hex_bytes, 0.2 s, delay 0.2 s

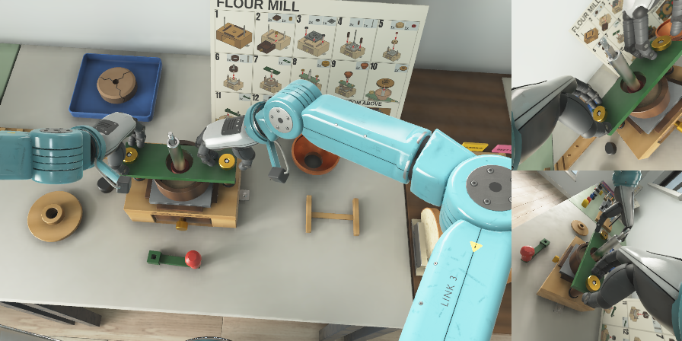R -40 750 363, 0 100 -1, -97 1 26, 42, tips 15 18 124, 23 76 125, 7 75 125. L -219 750 374, 0 100 1, -25 1 -97, 42, tips 15 -18 124, 24 -75 125, 7 -75 125. Base. Camera 918, 1 91 42, 100 -2 0

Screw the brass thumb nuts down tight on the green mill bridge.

80080180480A7FC2CC91C80180C8008007F48008007F38007FB7FE7FF80C8032D09338007E98038008008008008107FC800800800
